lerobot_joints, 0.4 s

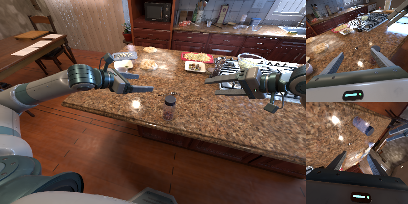R joints 53 47 -33 125 -101 71 62, 598 -130 238, 43 69 -58, -20 70 69, 85. L joints 52 66 -46 144 51 -57 -139, 556 190 230, 71 -53 -47, -60 -80 0, 110. Torso joints 757. Camera 132 22 569, 67 19 -72, 27 -96 0
{"right_j1.pos": 52.9, "right_j2.pos": 47.1, "right_j3.pos": -33.4, "right_j4.pos": 124.9, "right_j5.pos": -101.2, "right_j6.pos": 70.7, "right_j7.pos": 61.9, "right_grip.pos": 66, "left_j1.pos": 52.4, "left_j2.pos": 66.0, "left_j3.pos": -45.6, "left_j4.pos": 143.8, "left_j5.pos": 51.3, "left_j6.pos": -56.6, "left_j7.pos": -139.1, "left_grip.pos": 86, "t1.pos": 756.7}

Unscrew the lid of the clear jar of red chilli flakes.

{"right_j1.pos": 52.0, "right_j2.pos": 39.0, "right_j3.pos": -37.6, "right_j4.pos": 126.3, "right_j5.pos": -115.9, "right_j6.pos": 75.1, "right_j7.pos": 87.2, "right_grip.pos": 66, "left_j1.pos": 44.2, "left_j2.pos": 59.7, "left_j3.pos": -53.4, "left_j4.pos": 143.8, "left_j5.pos": 41.9, "left_j6.pos": -53.1, "left_j7.pos": -144.3, "left_grip.pos": 86, "t1.pos": 756.9}
